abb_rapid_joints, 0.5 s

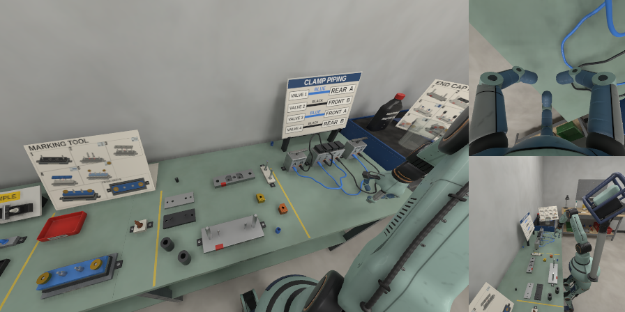R joints 64 31 101 16 43 -12, 239 -459 89, 10 -1 -99, 45 -89 6, 33, tips 0 -25 132, 21 12 132, -21 12 132. Torso joints 298. Base. Head -15 45. Camera 49 189 673, 68 -18 -71, -26 -97 0
MoveAbsJ [64.1,31.0,101.2,15.9,43.0,-12.3], vmax, fine, tool0;
g_MoveTo 33.1;
Set_thumb [0.0,-24.7,132.2];
Set_index [21.1,12.4,132.0];
Set_middle [-21.1,12.2,132.1];
Set_torso [298.0];
Set_base [0.0,0.0,0.0];
Set_head [-14.9,45.0];

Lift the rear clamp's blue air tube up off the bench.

MoveAbsJ [60.3,38.9,94.6,13.2,41.1,-5.8], vmax, fine, tool0;
g_MoveTo 34.0;
Set_thumb [0.0,-25.2,132.5];
Set_index [21.4,12.8,132.4];
Set_middle [-22.1,12.2,133.1];
Set_base [0.1,0.0,0.0];
